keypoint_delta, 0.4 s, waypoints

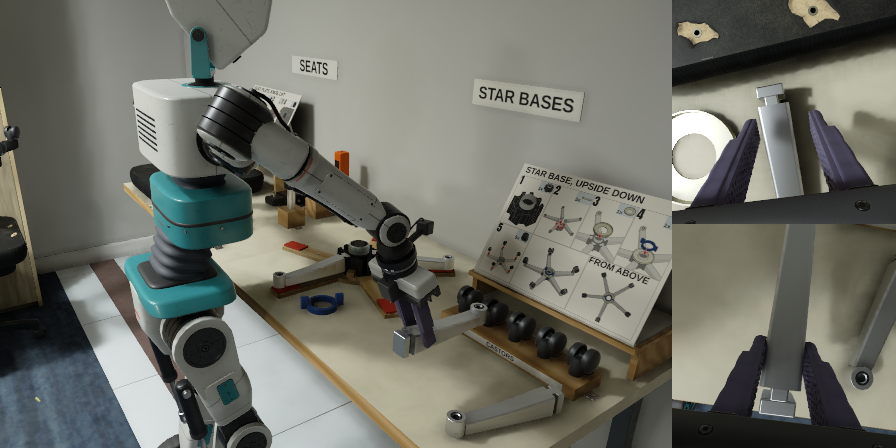R 166 560 906, 30 93 21, 58 0 -81, 37. L -402 614 1996, -18 93 33, 87 -1 49, 52. Base. Camera 692, 0 35 94, 100 -1 0

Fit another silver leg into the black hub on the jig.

R503478636514500478476500541 L500500500 B500500500
